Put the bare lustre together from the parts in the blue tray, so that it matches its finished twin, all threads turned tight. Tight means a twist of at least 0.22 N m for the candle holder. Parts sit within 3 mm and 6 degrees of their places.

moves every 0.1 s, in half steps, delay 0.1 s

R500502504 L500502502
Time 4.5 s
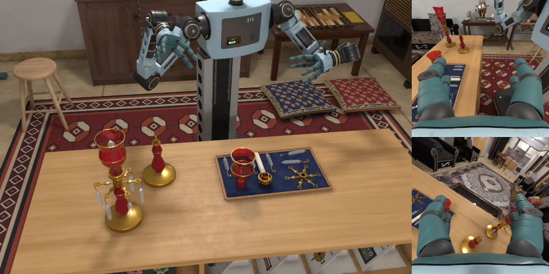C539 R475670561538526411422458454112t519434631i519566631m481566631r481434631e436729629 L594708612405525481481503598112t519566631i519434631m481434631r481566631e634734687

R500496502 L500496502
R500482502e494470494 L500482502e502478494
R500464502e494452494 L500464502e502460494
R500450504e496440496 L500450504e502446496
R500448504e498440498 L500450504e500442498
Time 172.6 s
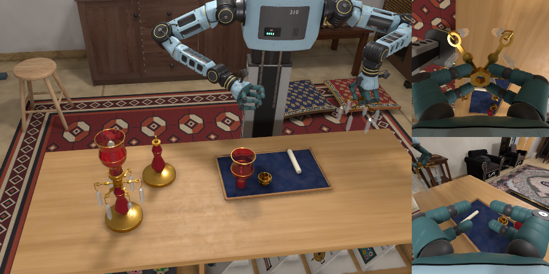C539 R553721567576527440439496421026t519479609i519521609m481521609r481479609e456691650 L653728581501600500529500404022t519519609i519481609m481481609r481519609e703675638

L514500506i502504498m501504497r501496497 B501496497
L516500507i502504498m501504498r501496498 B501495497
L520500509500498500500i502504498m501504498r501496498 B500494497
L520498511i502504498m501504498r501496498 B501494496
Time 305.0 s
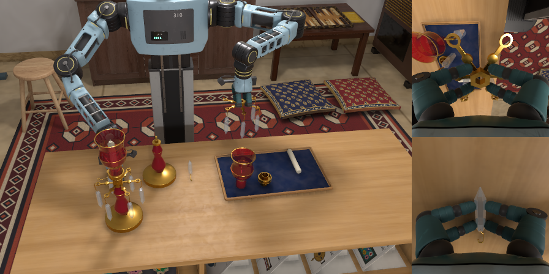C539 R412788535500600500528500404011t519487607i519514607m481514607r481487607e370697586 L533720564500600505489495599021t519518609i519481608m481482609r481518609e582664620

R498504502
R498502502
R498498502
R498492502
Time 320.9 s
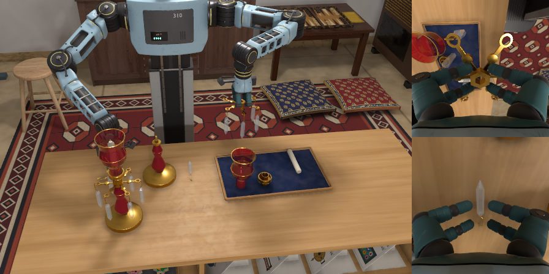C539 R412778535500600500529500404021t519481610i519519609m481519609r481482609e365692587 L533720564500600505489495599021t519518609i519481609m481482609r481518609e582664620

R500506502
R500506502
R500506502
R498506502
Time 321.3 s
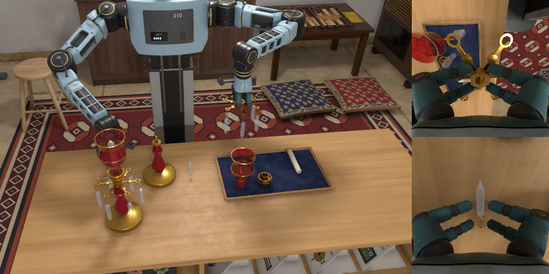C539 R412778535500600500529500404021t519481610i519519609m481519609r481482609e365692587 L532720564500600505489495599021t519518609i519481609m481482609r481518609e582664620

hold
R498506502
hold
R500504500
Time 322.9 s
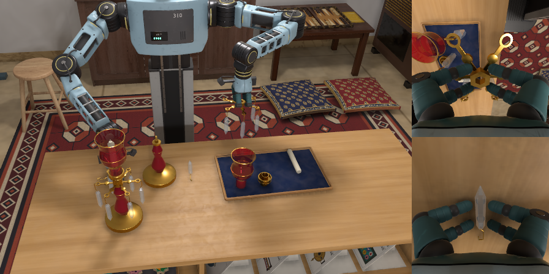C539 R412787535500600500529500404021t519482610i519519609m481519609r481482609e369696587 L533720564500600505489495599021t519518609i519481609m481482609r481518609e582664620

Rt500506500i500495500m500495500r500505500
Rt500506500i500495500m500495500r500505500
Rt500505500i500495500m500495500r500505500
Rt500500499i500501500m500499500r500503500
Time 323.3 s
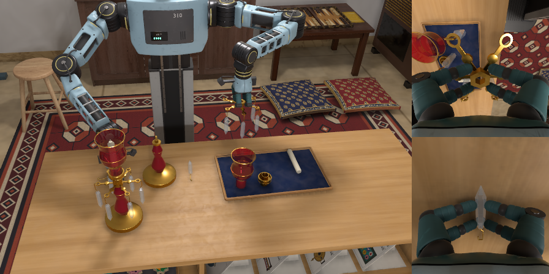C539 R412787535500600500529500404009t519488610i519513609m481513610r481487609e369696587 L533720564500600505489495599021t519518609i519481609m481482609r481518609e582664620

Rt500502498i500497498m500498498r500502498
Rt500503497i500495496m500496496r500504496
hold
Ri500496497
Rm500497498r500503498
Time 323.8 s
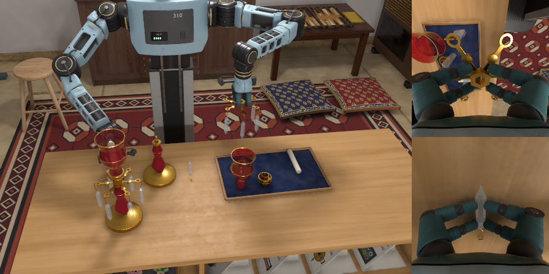C539 R412787535500600500529500404007t519489609i519512609m481512608r481489608e369696587 L533720564500600505489495599021t519518609i519481609m481482609r481518609e582664620

Rr500502499
Ri500497498
hold
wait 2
R500500500
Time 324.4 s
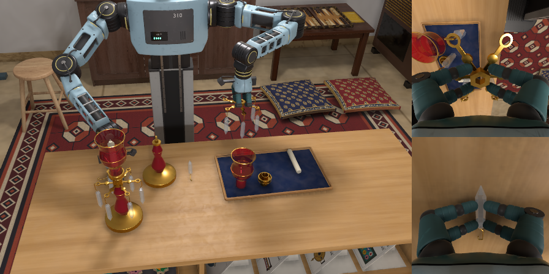C539 R412787535500600500529500404007t519489609i519512608m481512608r481489608e369696587 L533720564500600505489495599021t519518609i519481609m481482609r481518609e582664620

R500498500
R500496500
R498494502
R498490502i500496498m500497499r500503498
R498486502
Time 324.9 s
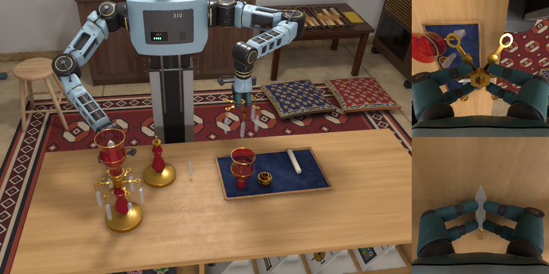C539 R412786535500600500529500404006t519490608i519512608m481511608r481489608e368696586 L533720564500600505489495599021t519518609i519481609m481482609r481518609e582664620

R500482502
R500478502
R500476502
R498474502m500497498
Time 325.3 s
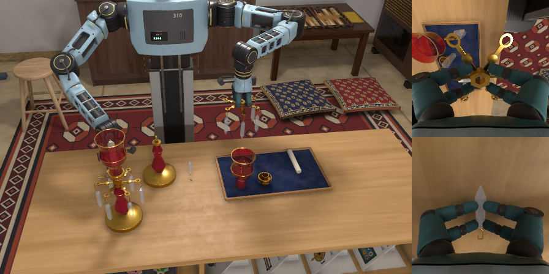C539 R412783535500600500529500404006t519490608i519511608m481511608r481489608e367694587 L532720564500600505489495599021t519518609i519481609m481482609r481518609e582664620

R500474502
R500480502 Li501513492m501513491r501488492
R500488502
hold
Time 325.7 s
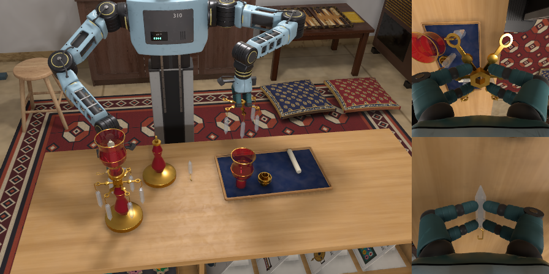C539 R412779535500600500529500404006t519490608i519511608m481511608r481489608e365693587 L532720564500600505489495599021t519518609i519481609m481482609r481518609e582664620

hold
hold
R498490504500504500500
R496476506500512500500
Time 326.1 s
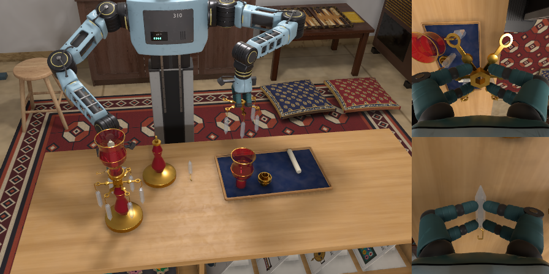C539 R412778535500600500529500404006t519490608i519511608m481511608r481489608e365692587 L532720564500600505489495599021t519518609i519481609m481482609r481518609e582664620

R492458510500520498500
R492444514500530498500
R491432520500540500500
R497426526500548500500
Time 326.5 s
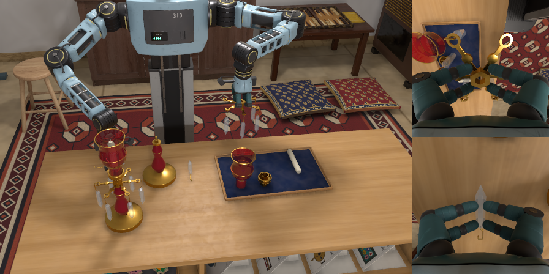C539 R411771536500600500518500402006t519490608i519511608m481511608r481489608e362690588 L532720564500600505489495599021t519518609i519481609m481482609r481518609e582664620

R503424534500556500500
R511426540500560500500
R520432549502564500500
R528438553502566500500
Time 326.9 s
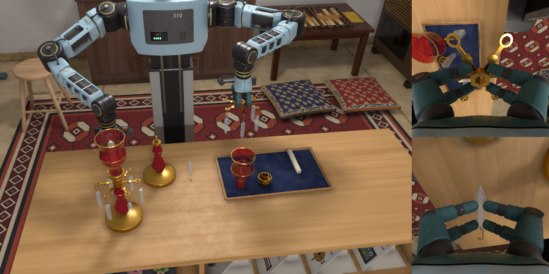C539 R411759541500600499488499401006t519490608i519511608m481511608r481489608e357686591 L532720564500600505489495599021t519518609i519481609m481482609r481518609e582664620

R536444559502566498500
R542448559502566500500
R548452562504564504500
R552458560510562510500
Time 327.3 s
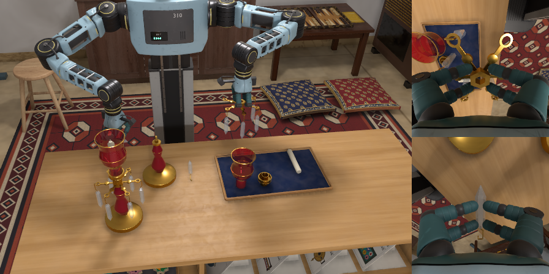C539 R417750550500600500454499411006t519490608i519511608m481511608r481489608e354684593 L532720564500600505489495599021t519518609i519481609m481482609r481518609e582664620

R554462558514560514500
R556466554517560517500
R556470552521558519500
R556472548523558519500
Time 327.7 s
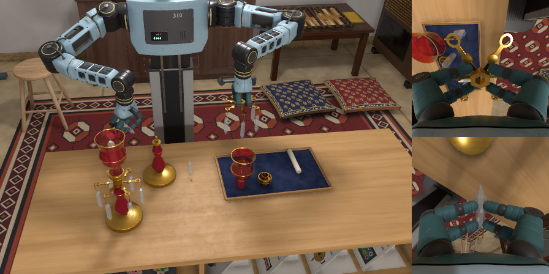C539 R425744559493599507427500432006t519490608i519511608m481511608r481489608e359684588 L533720564500600505489495599021t519518609i519481609m481482609r481518609e582664620

R557474544527558517500
R559476540529556515500
R559480536532556513500e557500466
R557482532532554511500e555488466
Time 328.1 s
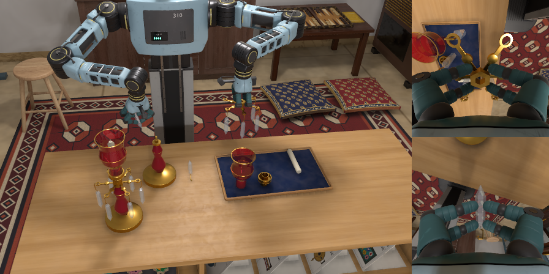C539 R435739566489596525409500458006t519490608i519511608m481511608r481489608e368687582 L533720564500600505489495599021t519518609i519481609m481482609r481518609e582664620

R557484526534554509500e549488472
R557484524536554507500
R557486520538554503500
R557488518538554501500
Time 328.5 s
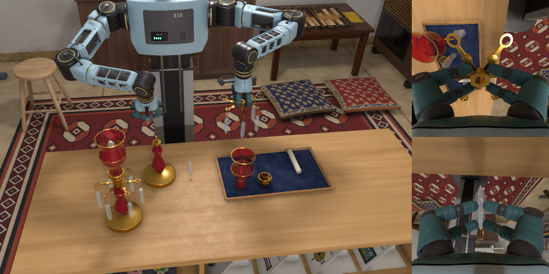C539 R444736571494589545401500487006t519490608i519511608m481511608r481489608e377686578 L533720564500600505489495599021t519518609i519481609m481482609r481518609e582664620

R557490516538552497500
R558490514538552495500
R558492512538552493500
R558492510536552489500
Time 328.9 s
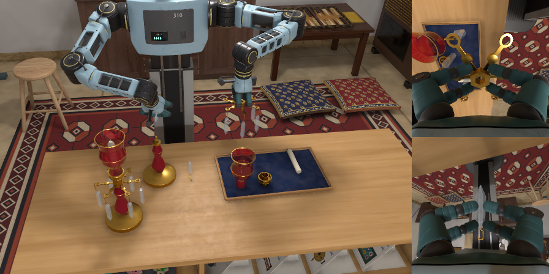C539 R454734573510578562401500516006t519490608i519511608m481511608r481489608e381689577 L533720564500600505489495599021t519518609i519481609m481482609r481518609e582664620

R558494510536552487500
R558494508537552483500
R560496508537552481500
R562496506535552479500
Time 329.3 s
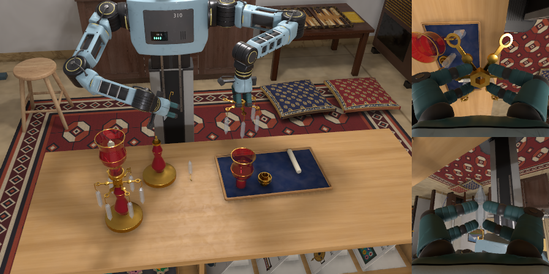C539 R464732575533563571410500543006t519490608i519511608m481511608r481489608e382694579 L533720564500600505489495599021t519518609i519481609m481482609r481518609e582664620

R564498508533552477500
R564498508531552473500
R566500510529552471500
R568500510527552469500
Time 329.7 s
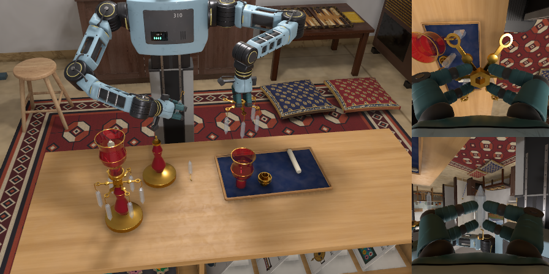C539 R475731576559544567425500566006t519490608i519511608m481511608r481489608e381701583 L533720564499600505489495599021t519518609i519481609m481482609r481518609e582664620

R572500510525552467500
R576500513523552465500
R582500515519554465500
R589502519517554465500
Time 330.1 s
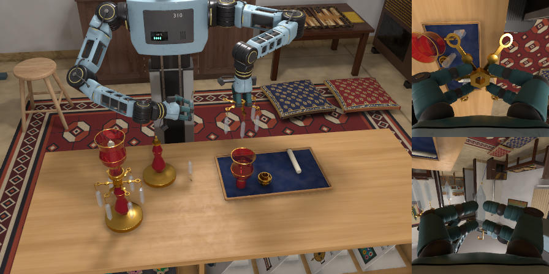C539 R488730577582523553446500584005t519490608i519511608m481511608r481489608e380709590 L533720564500600505489495599021t519518609i519481609m481482609r481518609e582664620

R597502521513554464500
R603502522511554466500
R607500522507548476500
R607498524502540486500
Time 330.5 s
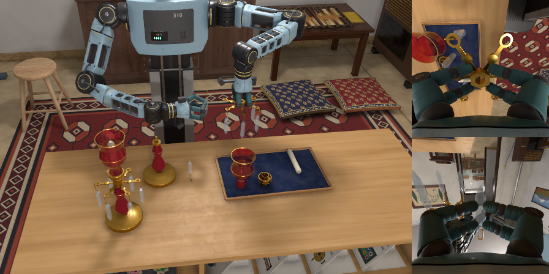C539 R504730579596503528472500596005t519490608i519511608m481511608r481489608e384720600 L533720564500600505489495599021t519518609i519481609m481482609r481518609e582664620

R601498522500526494500
R593498519498516498500
R577500517
R560500514
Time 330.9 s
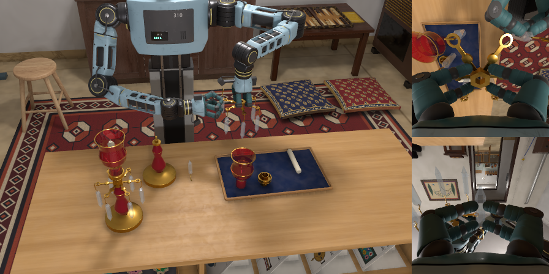C539 R520730582599499515485500599005t519490608i519511608m481511608r481489608e395725605 L533720564500600505489495599021t519518609i519481609m481482609r481518609e582664620

R536500509
hold
R504500504
hold
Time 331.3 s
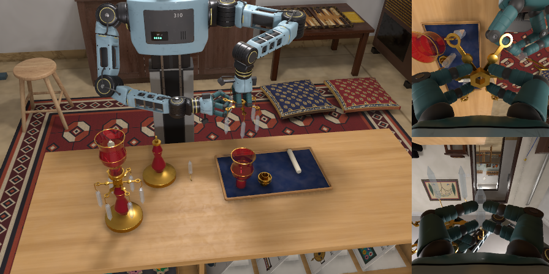C539 R527729583599499513487501599006t519490608i519511608m481511608r481489608e401725604 L533720564500600505489495599021t519518609i519481609m481482609r481518609e582664620

hold
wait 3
R496502502
Rt500501500i500496497
hold
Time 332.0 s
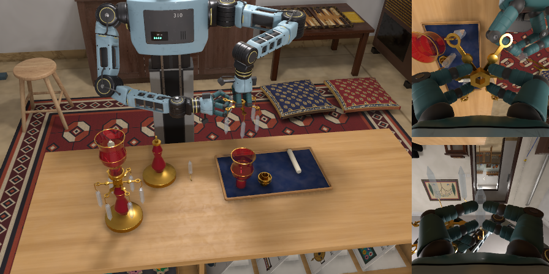C539 R527730583599499513487501599006t519490608i519511608m481511608r481489608e401725604 L533720564499600505489495599021t519518609i519481609m481482609r481518609e582664620

hold
R508504500
R518504499
R528506497502502500500
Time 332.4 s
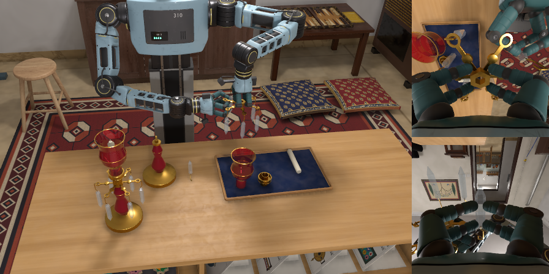C539 R527730583599499513487501599006t519489609i519511608m481511608r481489608e401725604 L533720564500600505489495599021t519518609i519481609m481482609r481518609e582664620

R530506497
R526506497
R520504497502502500500
R512506498
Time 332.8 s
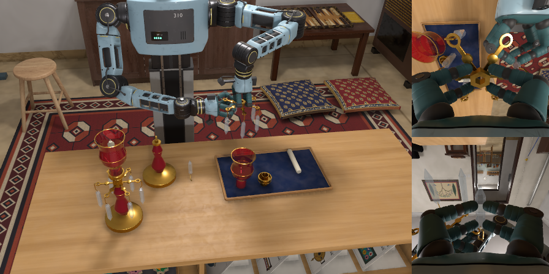C539 R532731582599499513487500599006t519489609i519511608m481511608r481489608e406725604 L533720564500600505489495599021t519518609i519481609m481482609r481518609e582664620

R504506500
R500512500
R498516502
R498518502
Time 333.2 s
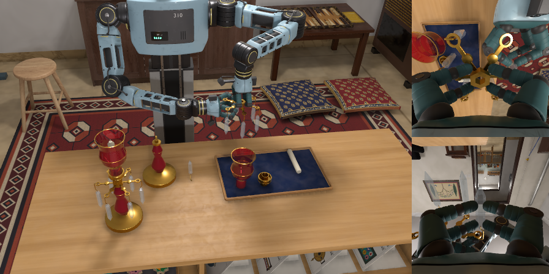C539 R533732582599499512488499599006t519489609i519511608m481511608r481489608e408725604 L533720564500600505489495599021t519518609i519481609m481482609r481518609e582664620

R498516502
R498514502
R498512502
hold
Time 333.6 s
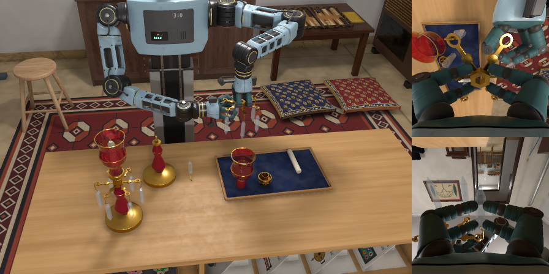C539 R533734582599499512488499599006t519489609i519511608m481511608r481489608e409726606 L533720564500600505489495599021t519518609i519481609m481482609r481518609e582664620

hold
hold
Ri500497498m500498499r500502499
Rt500501500i500499499m500499500r500501500
Rt500499500i500501500m500501500r500499500
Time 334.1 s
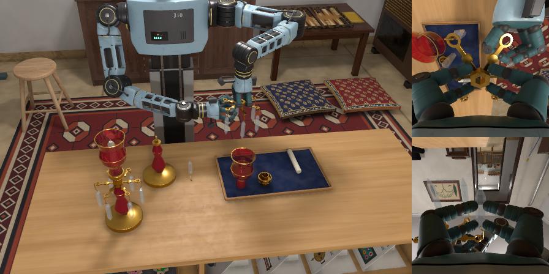C539 R533735582599499512488499599006t519489609i519511608m481511608r481489608e409726606 L533720564500600505489495599021t519518609i519481609m481482609r481518609e582664620

Rt500497500i500502500m500503500r500498500
Rt500498500i500502500m500502500
Rt500498500r500498500
Rt500494500i500506500m500505500r500494500
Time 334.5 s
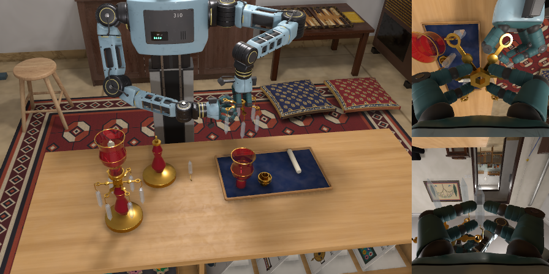C539 R533735582599499512488499599009t519487609i519513608m481513608r481488608e409726606 L533720564500600505489495599021t519518609i519481609m481482609r481518609e582664620

Rt500493500i500507501m500507501r500492501
Rt500494500
Rr500496500
Rm500502500
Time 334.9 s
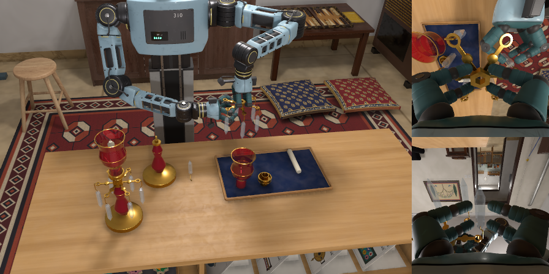C539 R533735582599499512488499599022t519481609i519519609m481519609r481481609e409726606 L533720564500600505489495599021t519518609i519481609m481482609r481518609e582664620

hold
R496502500
R486502500r500501500
R472502497
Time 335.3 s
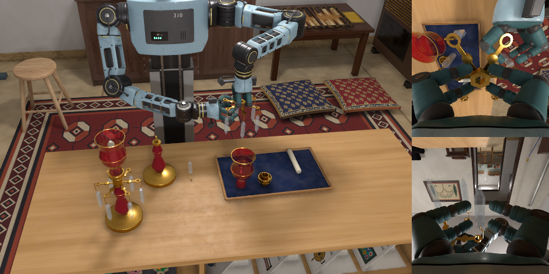C539 R533735582599499512488499599024t519480609i519520609m481520609r481479609e409726606 L533720564500600505489495599021t519518609i519481609m481482609r481518609e582664620

R450502496
R432502494
R418502487
R413502479
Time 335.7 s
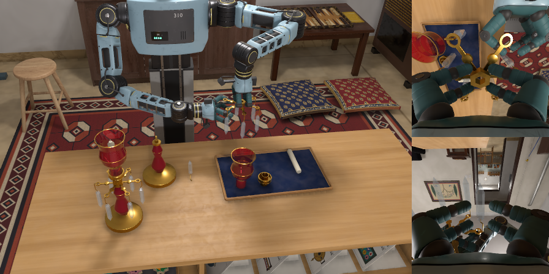C539 R527735581599500512488499599024t519480609i519520609m481520609r481480609e403726606 L533720564499600505489495599021t519518609i519481609m481482609r481518609e582664620

R413502465 L498500502500504500500
R418502453498500500500 L498500502500508500500
R426502439 L498500502500514500500
R436502430 L498498502500518498500
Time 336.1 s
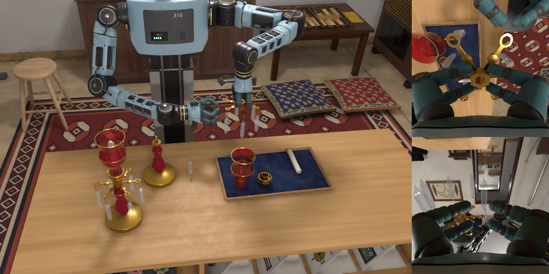C539 R514735576599500512488499599024t519480609i519520609m481520609r481480609e392725606 L533720564499600505491495599021t519518609i519481609m481482609r481518609e582664620

R459502427 L498498502500524498500
R480502429 L498500502498528498500
R506502448 L498500502498532500500
R519502469 L498500502500536500500
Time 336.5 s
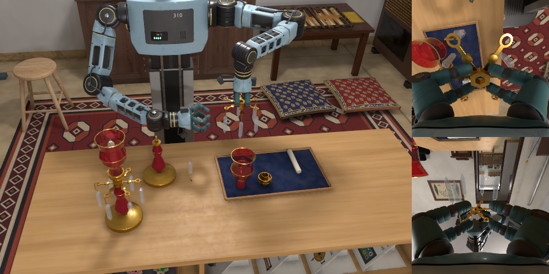C539 R506735565599500512488500599024t519480609i519520609m481520609r481480609e391723603 L533720564501600505502495600021t519518609i519481609m481482609r481518609e582664619

R520502489 L498500502500538500500
L498500502500538500500
L498500502500536500500
L498498502500532498500
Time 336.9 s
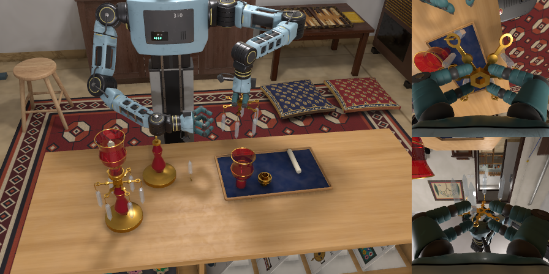C539 R509735561599500512488500599024t519480609i519520609m481520609r481480609e395723601 L533720564501600504522496597021t519518609i519481609m481482609r481518609e582665619

L498498502500528498500
L498500502500522498500
L498500504500518500500
L498500504500512500500
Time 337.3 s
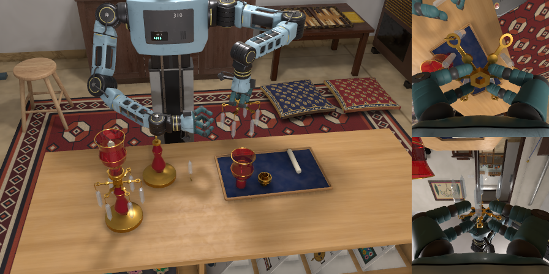C539 R509735561599500512488500599024t519480609i519520609m481520609r481480609e395723601 L533720564502600504538495592021t519518609i519481609m481482609r481518609e582665619

L498500504500508500500
hold
hold
hold
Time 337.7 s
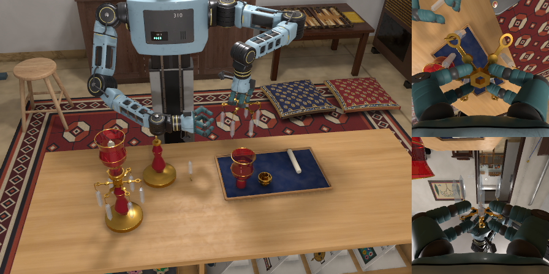C539 R509735561599500512488500599024t519480609i519520609m481520609r481480609e395723601 L533720564502600504543495590021t519518609i519481609m481482609r481518609e582665619

hold
R506500504500504500500 L498498502
R516498507500506500500
R526498509498510500500
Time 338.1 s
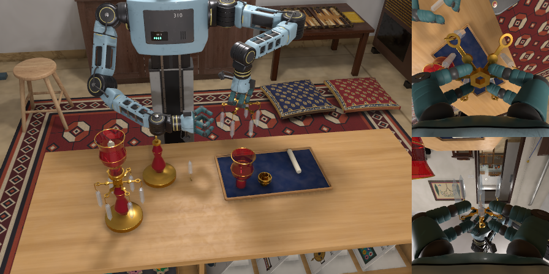C539 R509735561599500511489500599024t519480609i519520609m481520609r481480609e395723601 L533720564503600504543495590021t519518609i519481609m481482609r481518609e582665619

R534498509498510500500
R538500509
R538500507
R534500505500502500500
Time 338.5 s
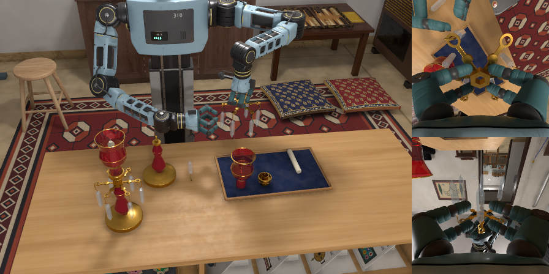C539 R514735562600500507493501600024t519480609i519520609m481520609r481480609e397724602 L533720564503600504543495590021t519518609i519481609m481482609r481518609e582665619

R528500503
hold
R508502502
hold
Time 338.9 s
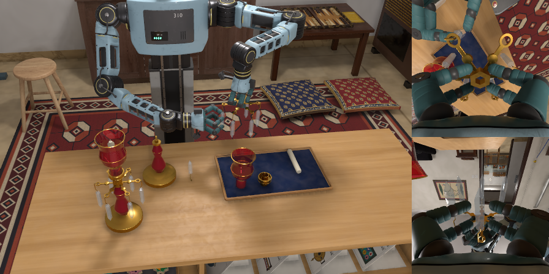C539 R519735562600500506494501600024t519480609i519520609m481520609r481480609e402723601 L533720564503600504543495590021t519518609i519481609m481482609r481518609e582665619

Rt500505500i500495500m500495500r500505500 Li501513492m501512491r501488492
hold
Rt500505500i500495500m500495500r500505500
Rt500505500i500495500m500495500r500505500
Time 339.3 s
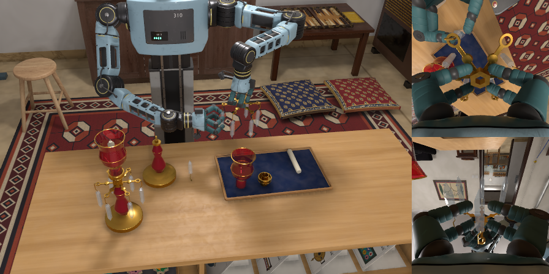C539 R520735563600500506494501600018t519483609i519517609m481517609r481483609e402723601 L533720564503600504543495590021t519518609i519481609m481482609r481518609e582665619

Rt500505500i500495500m500495500r500505500
Rt500505500i500495500m500495500r500505500
Rt500501499i500498499m500498499r500501499
Rt500502497i500495496m500496496r500504497
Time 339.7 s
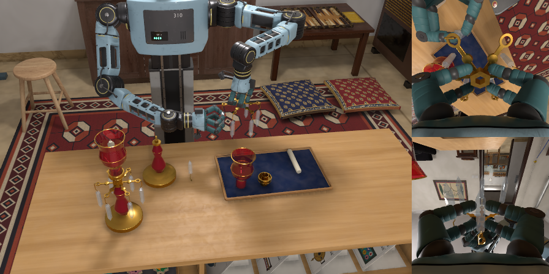C539 R520735563600500506494500600010t519487610i519514610m481514610r481487610e402723601 L533720564503600504543495590021t519518609i519481609m481482609r481518609e582665619

hold
Ri500496496
hold
hold
